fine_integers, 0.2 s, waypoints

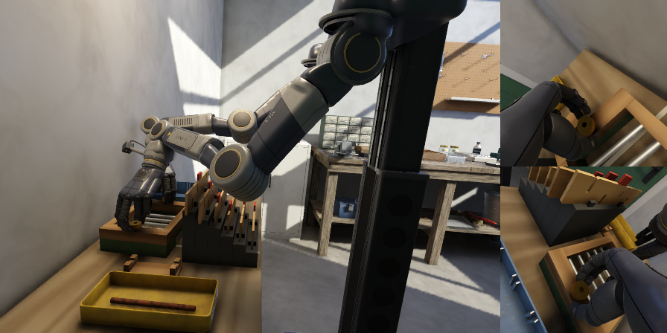R 539 -24 78, -1 0 -100, -58 81 0, 33, tips 15 23 125, 24 71 125, 7 71 126, -10 40 66, -21 39 60. L 536 176 77, 0 0 -100, -16 -99 0, 32, tips 15 -23 124, 24 -70 125, 7 -70 125, -10 -40 66, -22 -40 59. Base. Camera 209 765 369, 9 -97 -21, -99 -10 7
53886,-2381,7769,9626,-29847,-12,3317,1474,2274,12471,2418,7072,12549,651,7110,12567,-974,4029,6608,-2095,3893,5955,53591,17632,7713,-31294,2560,-65,3226,1514,-2319,12429,2357,-7048,12518,668,-7041,12533,-993,-4040,6587,-2175,-3958,5930,0,0,0

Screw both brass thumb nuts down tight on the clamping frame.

53817,-2377,7766,10126,-29733,-110,3325,1454,2255,12471,2418,7082,12548,639,7080,12563,-978,4036,6605,-2072,3881,5959,53469,17579,7748,-31324,2061,49,3249,1527,-2346,12430,2354,-7042,12520,671,-7044,12534,-994,-4042,6571,-2158,-3960,5937,0,-1,-1
